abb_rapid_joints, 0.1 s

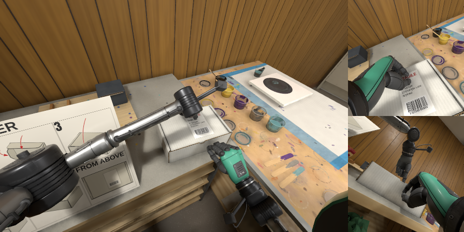R joints -40 15 6 120 -15 27 29, 377 -220 49, 84 23 -48, 47 12 88, 0, tips 16 40 121, 17 52 122, 6 43 71, -10 40 63, -21 39 57. L joints 64 -2 -74 81 20 -75 92, 512 -200 96, 5 -38 -92, -99 -12 0, 1, tips 14 -36 125, 15 -61 127, 6 -44 74, -10 -40 66, -21 -39 60. Torso joints 262. Base. Head -13 40. Camera 127 -19 517, 67 -18 -72, -23 -97 2
T_ROB_R: MoveAbsJ [-39.7,14.7,6.1,120.2,-14.6,26.6,29.3], vmax, fine, tool0;
T_ROB_R: g_MoveTo 0.0;
T_ROB_R: Set_thumb [16.0,40.3,121.1];
T_ROB_R: Set_index [17.3,52.1,122.0];
T_ROB_R: Set_middle [6.3,43.4,71.2];
T_ROB_R: Set_ring [-9.9,40.2,63.0];
T_ROB_R: Set_little [-21.2,39.3,56.5];
T_ROB_L: MoveAbsJ [63.9,-1.5,-74.0,81.4,20.0,-74.9,91.7], vmax, fine, tool0;
T_ROB_L: g_MoveTo 0.8;
T_ROB_L: Set_thumb [13.9,-36.3,124.8];
T_ROB_L: Set_index [15.3,-60.5,127.1];
T_ROB_L: Set_middle [6.4,-43.8,74.4];
T_ROB_L: Set_ring [-9.6,-39.9,65.7];
T_ROB_L: Set_little [-21.3,-39.2,59.8];
Set_torso [261.9];
Set_base [0.0,0.0,0.0];
Set_head [-13.2,40.1];

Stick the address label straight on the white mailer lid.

T_ROB_R: MoveAbsJ [-38.5,14.8,5.6,118.8,-14.6,26.8,29.3], vmax, fine, tool0;
T_ROB_R: g_MoveTo 7.6;
T_ROB_R: Set_thumb [14.6,30.2,124.1];
T_ROB_R: Set_index [14.7,63.0,125.0];
T_ROB_R: Set_middle [6.3,43.4,73.2];
T_ROB_R: Set_ring [-9.9,40.2,65.0];
T_ROB_R: Set_little [-21.3,39.3,58.5];
T_ROB_L: MoveAbsJ [62.7,-1.2,-74.8,83.9,19.2,-76.9,93.1], vmax, fine, tool0;
T_ROB_L: g_MoveTo 0.3;
T_ROB_L: Set_thumb [14.4,-36.8,124.0];
T_ROB_L: Set_index [15.3,-59.5,126.1];
T_ROB_L: Set_middle [6.4,-43.7,74.5];
T_ROB_L: Set_ring [-9.6,-39.8,65.1];
T_ROB_L: Set_little [-20.9,-38.7,59.5];
Set_base [0.0,0.1,0.0];
